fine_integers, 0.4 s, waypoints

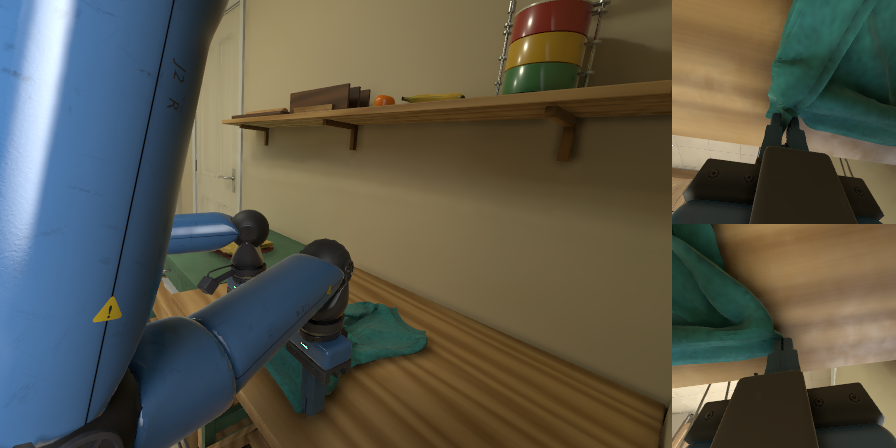R 274 -128 27, 0 1 -100, 1 -100 -1, 2. L 274 100 27, 0 -1 -100, 0 -100 1, 11. Base. Camera 6 -446 397, 65 73 -21, 75 -65 8
27438,-12815,2726,-31317,-120,21,158,27402,9959,2668,31267,27,-74,1105,0,0,0

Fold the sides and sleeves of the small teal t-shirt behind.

27439,-13007,2663,-31441,-22,-35,290,27341,10279,4260,31420,75,-31,4519,22,-1,0
